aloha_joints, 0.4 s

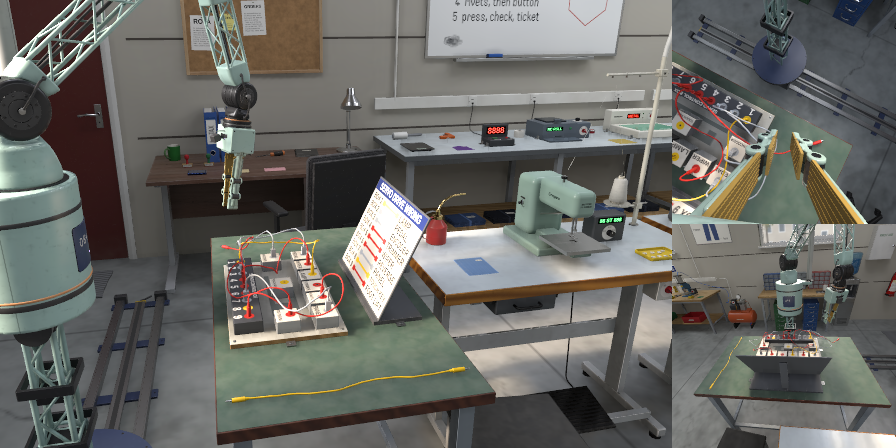R joints -33 46 121 3 23 10, 527 324 1016, -15 -7 -99, -35 94 -2, 27. Torso joints 346. Base. Camera 489 -1459 1556, 20 92 -34, 98 -21 0
[-0.567, 0.796, 2.111, 0.045, 0.400, 0.174, 0.15, 0.346, 0.000, 0.000, 0.000]

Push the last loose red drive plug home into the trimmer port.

[-0.543, 0.857, 2.034, 0.384, 0.515, 0.101, 0.15, 0.346, 0.000, 0.000, 0.000]
